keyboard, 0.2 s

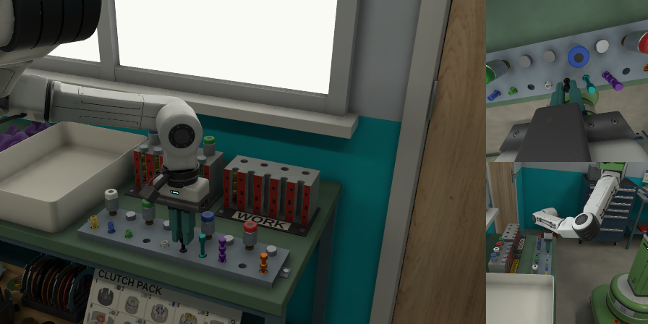R -105 582 870, 0 100 0, 93 0 -37, 13. Base. Camera 1434, 1 44 90, 100 -2 0

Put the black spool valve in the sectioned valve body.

> r2 x3
